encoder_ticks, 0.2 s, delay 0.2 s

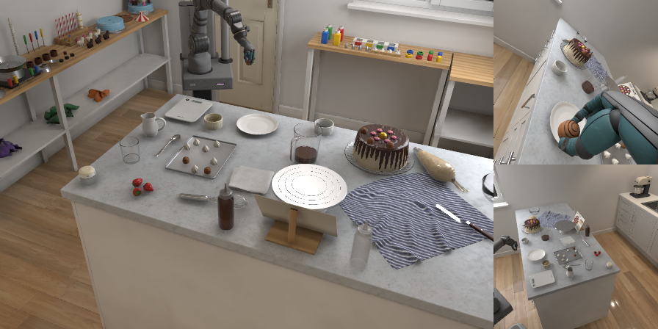R joints -22 9 5 88 3 46 -6, 488 240 247, 0 0 -100, 85 53 0, 13, tips 13 21 104, 13 56 105, 6 38 54. Torso joints 576. Base. Camera 2685 -4 1162, -82 9 -57, 10 99 1
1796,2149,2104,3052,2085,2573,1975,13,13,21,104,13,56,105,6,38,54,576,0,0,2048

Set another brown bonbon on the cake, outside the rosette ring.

1795,2151,2104,3050,2084,2573,1976,0,13,28,103,13,50,104,6,37,54,576,35,106,2005
